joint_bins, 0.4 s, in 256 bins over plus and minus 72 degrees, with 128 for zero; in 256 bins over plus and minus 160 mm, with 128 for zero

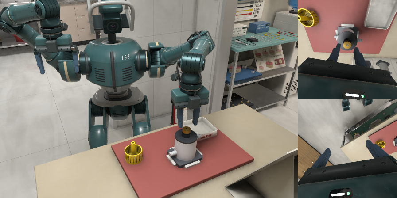R joints 154 33 -120 91 -39 101 -131, 378 -174 304, 0 0 -100, 0 100 0, 110. L joints 125 30 -122 62 -58 93 -146, 562 258 170, 0 0 -100, -16 99 0, 42. Torso joints 286. Base. Camera 1231 71 642, -87 8 -49, 9 100 -1

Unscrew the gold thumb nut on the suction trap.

128 128 128 128 128 128 128 255 126 130 129 133 126 125 124 97 128 128 128 128
